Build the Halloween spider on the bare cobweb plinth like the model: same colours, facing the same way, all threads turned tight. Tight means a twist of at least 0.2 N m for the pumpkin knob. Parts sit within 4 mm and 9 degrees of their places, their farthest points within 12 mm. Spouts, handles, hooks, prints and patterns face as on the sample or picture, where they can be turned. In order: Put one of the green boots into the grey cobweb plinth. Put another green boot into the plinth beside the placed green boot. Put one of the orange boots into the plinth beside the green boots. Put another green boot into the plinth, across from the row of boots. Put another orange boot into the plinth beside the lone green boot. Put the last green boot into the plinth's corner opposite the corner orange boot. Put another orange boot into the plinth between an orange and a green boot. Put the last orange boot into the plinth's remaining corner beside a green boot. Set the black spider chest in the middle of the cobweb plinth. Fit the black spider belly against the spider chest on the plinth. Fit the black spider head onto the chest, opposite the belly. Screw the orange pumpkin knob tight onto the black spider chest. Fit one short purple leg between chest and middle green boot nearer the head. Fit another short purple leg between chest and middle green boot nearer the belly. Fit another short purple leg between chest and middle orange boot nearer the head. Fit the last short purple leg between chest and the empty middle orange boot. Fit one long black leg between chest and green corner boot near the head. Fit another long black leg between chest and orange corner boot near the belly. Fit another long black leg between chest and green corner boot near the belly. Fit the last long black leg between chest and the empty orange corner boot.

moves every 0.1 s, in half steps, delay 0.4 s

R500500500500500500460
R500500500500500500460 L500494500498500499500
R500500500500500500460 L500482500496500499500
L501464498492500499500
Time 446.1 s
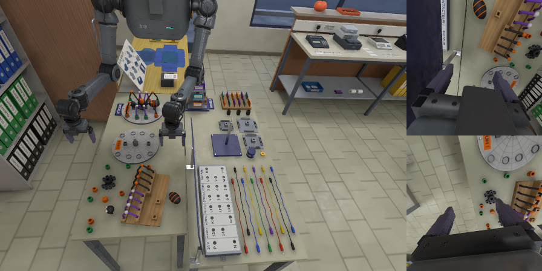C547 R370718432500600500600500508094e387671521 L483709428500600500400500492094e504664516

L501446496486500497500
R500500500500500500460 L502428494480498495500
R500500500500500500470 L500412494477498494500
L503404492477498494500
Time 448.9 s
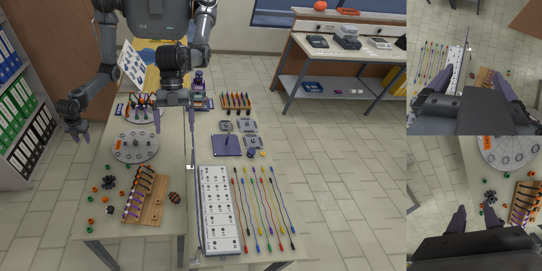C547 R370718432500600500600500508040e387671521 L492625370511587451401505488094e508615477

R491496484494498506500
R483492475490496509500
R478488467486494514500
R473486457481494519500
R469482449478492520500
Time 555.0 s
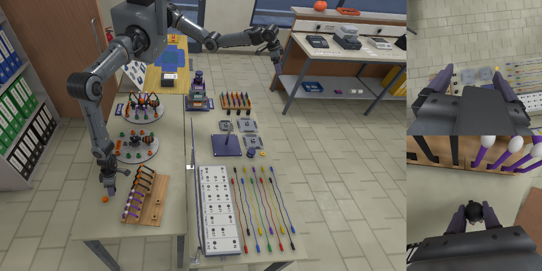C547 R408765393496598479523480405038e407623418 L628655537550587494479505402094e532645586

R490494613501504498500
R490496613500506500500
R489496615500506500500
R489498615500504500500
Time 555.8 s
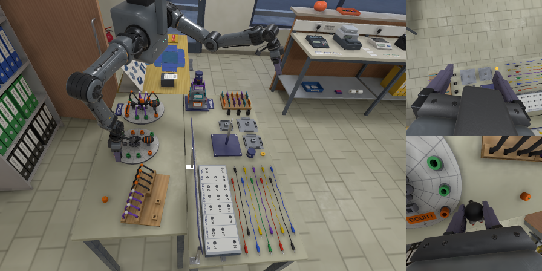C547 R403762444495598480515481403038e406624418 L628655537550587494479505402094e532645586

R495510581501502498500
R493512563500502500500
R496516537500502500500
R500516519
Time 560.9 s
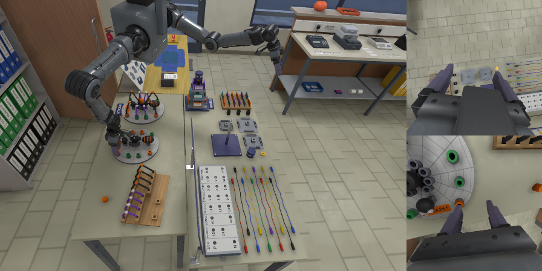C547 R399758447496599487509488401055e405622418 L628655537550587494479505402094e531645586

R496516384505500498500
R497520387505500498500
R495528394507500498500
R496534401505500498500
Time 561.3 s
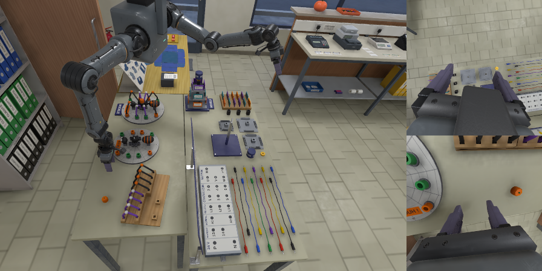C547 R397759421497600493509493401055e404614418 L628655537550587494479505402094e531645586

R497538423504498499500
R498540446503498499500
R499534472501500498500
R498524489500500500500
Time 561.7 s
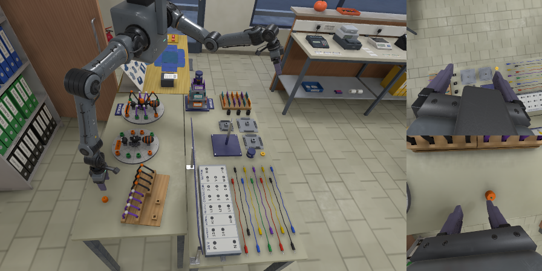C547 R396765396499600498509498400055e405620418 L628655537550587494479505402094e531645586

R499514496
hold
hold
hold
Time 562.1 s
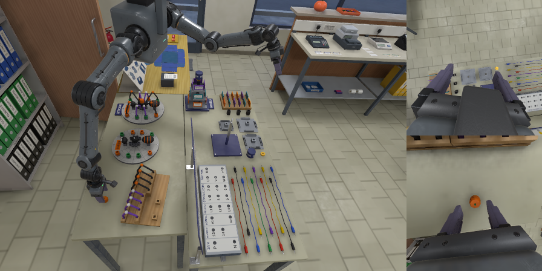C547 R396772386500600500509500400055e407633418 L628655537550587494479505402094e531645586

hold
R500506500500500500493
R500516500
R502526501
R502532501
R500528500
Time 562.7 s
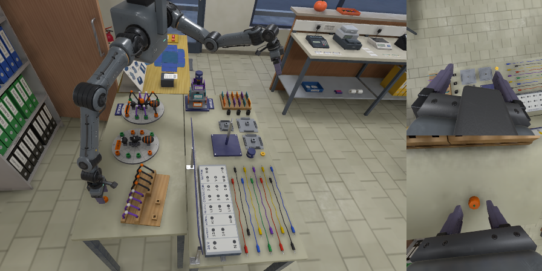C547 R396774386500600500510500400055e407635419 L628655537550587494479505402094e531645586

R500520500
R500510500
hold
hold
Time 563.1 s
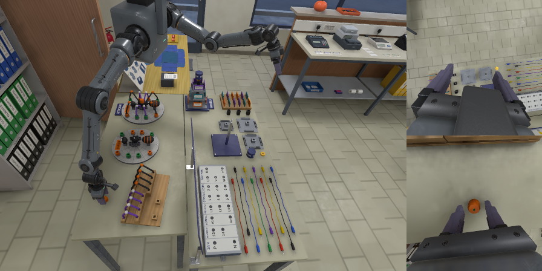C547 R396779385500600500510500400048e408641420 L628655537550587494479505402094e531645586

R500500500500500500460
R500500500500500500460
R500500500500500500460
R500500500500500500460
R500500500500500500469
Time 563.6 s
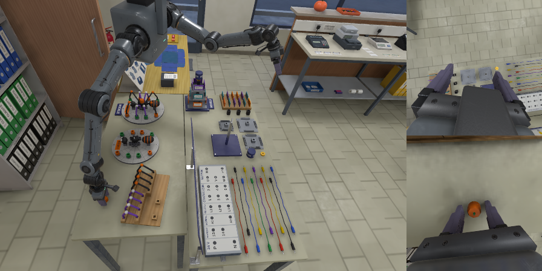C547 R396782386500600500510500400048e408644420 L628655537550587494479505402094e531645586

hold
hold
hold
R500490500
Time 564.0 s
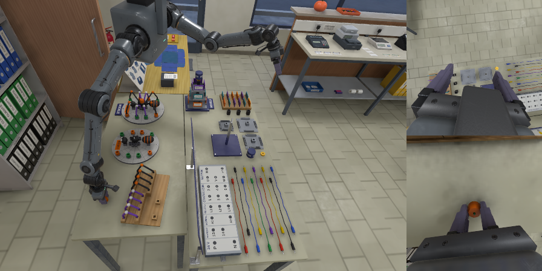C547 R396782386500600500510500400029e408644420 L628655537550587494479505402094e531645586

R502478505500498500500
R505468523500494500500
R509464546500488500500
R513462570500482500500
R518464589502480501500
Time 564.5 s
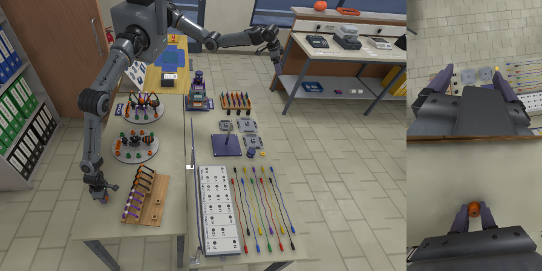C547 R396780386500600500510500400029e408643420 L628655537550587494479505402094e531645586

R520466600502478501500
R522468607503476499500
R523472610503476499500
R523474610500476500500e493476502
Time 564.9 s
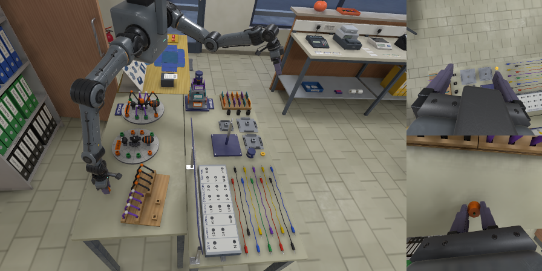C547 R399772398500600499521499402029e407630418 L628655537550587494479505402094e531645586

R521476609500476500500e490486503
R523478610501476498500
R523478610502474501500
R521480609502474501500
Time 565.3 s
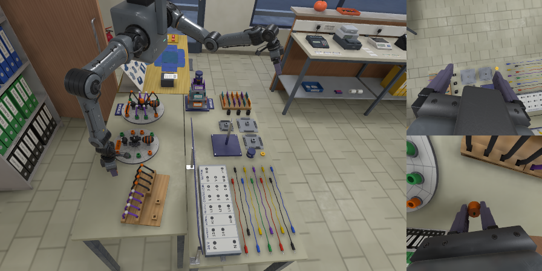C547 R404765422500600500538500408029e406620418 L628655537550587494479505402094e531645586

R523482610500476500500
R520484611500476500500
R520488607502478501500
R519492598500480500500
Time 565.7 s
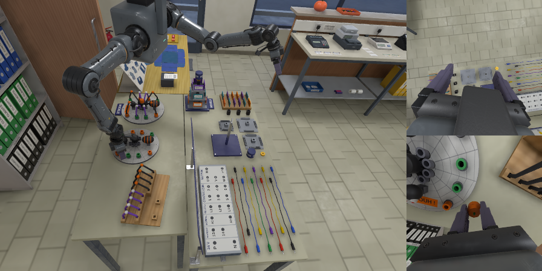C547 R409760446500600500556500417029e405618418 L628655537550587494479505402094e531645586

R518498583500482500500
R513504566500486500500
R510510539501490498500
R503514520
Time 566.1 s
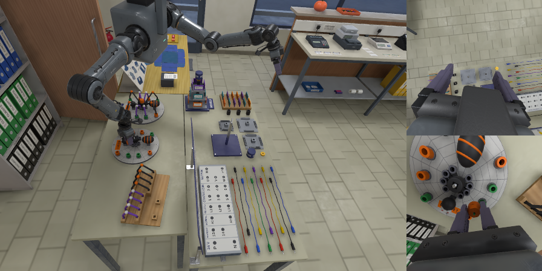C547 R413756470500600500569500428029e406626418 L628655537550587494479505402094e531645586

R500508506500498500500
hold
hold
hold
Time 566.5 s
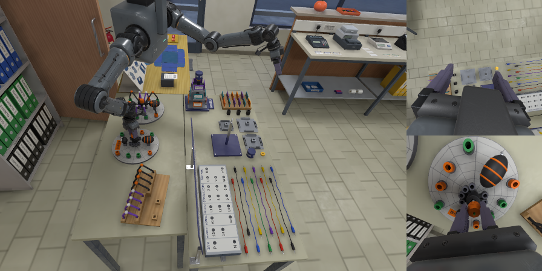C547 R416758483500600500576500435029e407638419 L628655537550587494479505402094e531645586

R500502500
R500504500
R500506500
R500508500
R500508500
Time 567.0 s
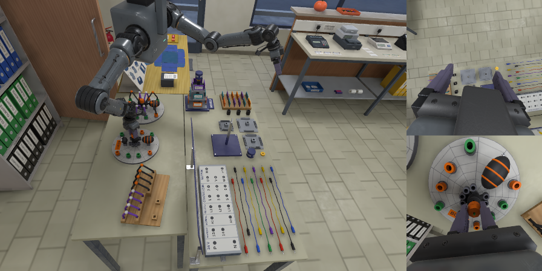C547 R416758483500600500577500436029e407640420 L628655537550587494479505402094e531645586

R500508500
R500510500
R500510500
R500508500
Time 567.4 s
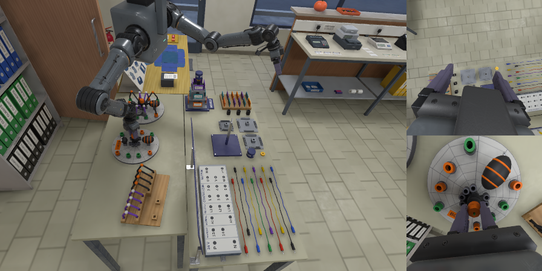C547 R416760483500600500577500436029e407641420 L628655537550587494479505402094e531645586

hold
hold
R500502500500546500500
R501502498500590500500
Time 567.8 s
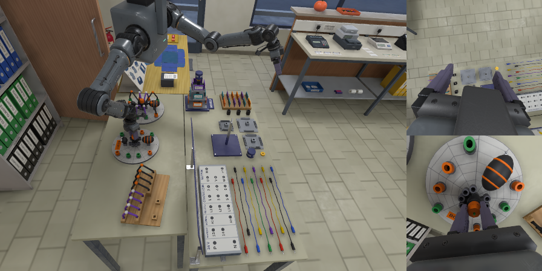C547 R416762483500600500576500436029e408642420 L628655537550587494479505402094e531645586

R500504500500604500500
R500504500500608500500
R500504500500608500500
R500504500500608500500
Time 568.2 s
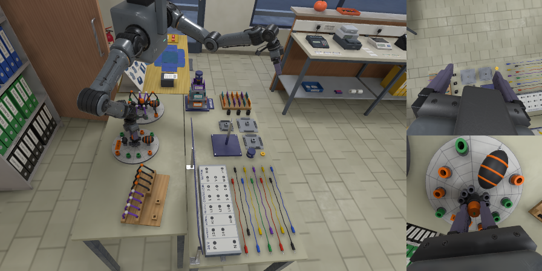C547 R416762483500600500559500419029e408643420 L628655537550587494479505402094e531645586

R500504500500608500500
R500504500500608500500e503502499
R500504500500608500500
R500504500500606500500
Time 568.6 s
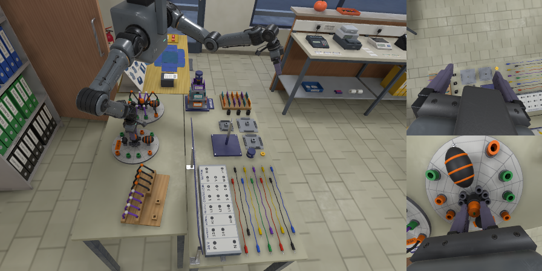C547 R416762483500600500482500402029e407642420 L628655537550587494479505402094e531645586

R500504500500606500500
R500504500500608500500
R500504500500608500500
R500504500500608500500
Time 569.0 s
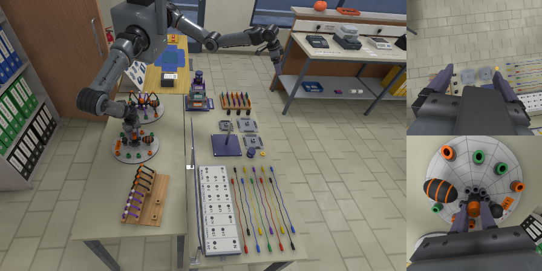C547 R416762483500600500416500446029e407642420 L628655537550587494479505402094e532645586

R500504500500608500500
R500504500500606500500
R500504500500606500500
R500504500500608500500
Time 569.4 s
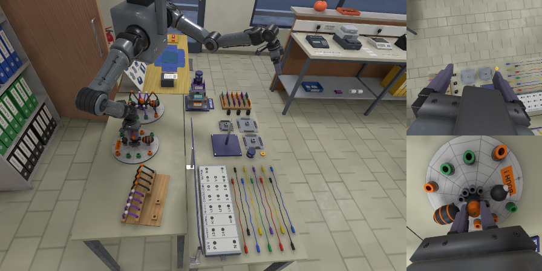C547 R416762483500600500403500525029e406642421 L628655537550587494479505402094e532645586

R500504500500608500500
R500504500500608500500
R500504500500608500500
R500504500500608500500e504502499
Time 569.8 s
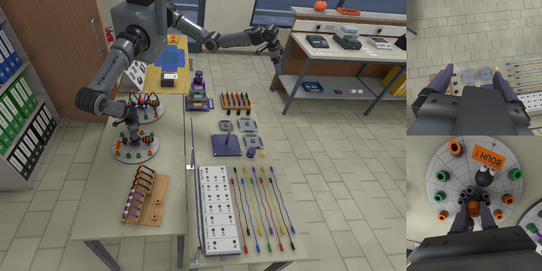C547 R416762483500600500451500587029e405642421 L628655537550587494479505402094e531645586

R501504498500608500500
R501504498500608500500
R501504498500606500500
R501504498500606500500
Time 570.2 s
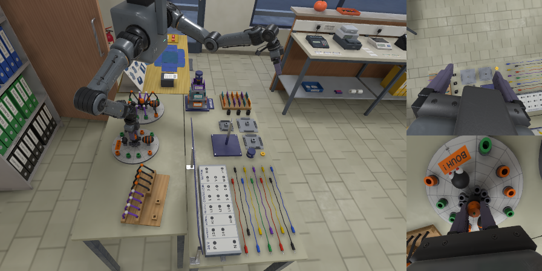C547 R416762483500600500531500595029e405642421 L628655537550587494479505402094e531645586

R501504498500608500500
R501504498500600500500
R501504498500562500500
R501504498500522500500
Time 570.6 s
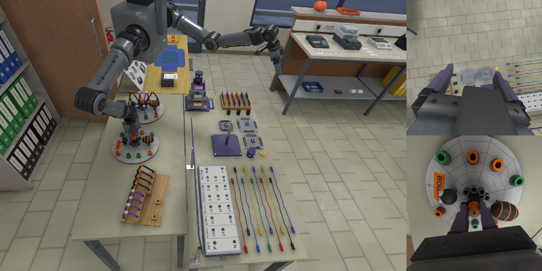C547 R416762483500600500590500543029e405642421 L628655537550587494479505402094e531645586

hold
hold
R500500500
hold
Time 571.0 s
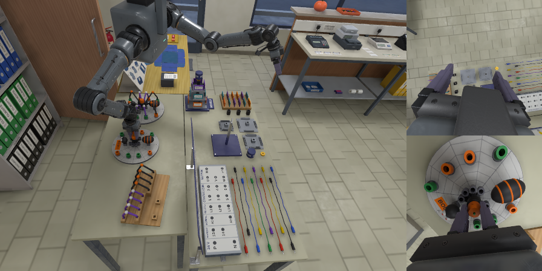C547 R416762483500600500599500486029e404642421 L628655537550587494479505402094e531645586

hold
hold
R500500500500500500510
hold
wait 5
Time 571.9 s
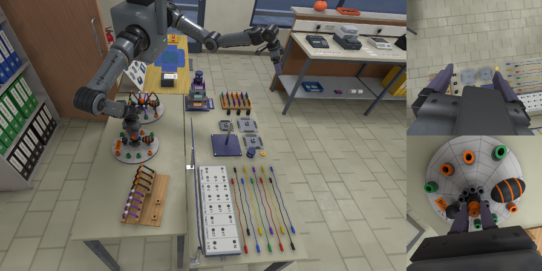C547 R416762483500600500599500485031e404642421 L628655537550587494479505402094e531645586

hold
R500502500500454500500
R501504498500408500500
R501502498500394500500
R500500500500392500500
R500500500500392500500
R500500500500392500500
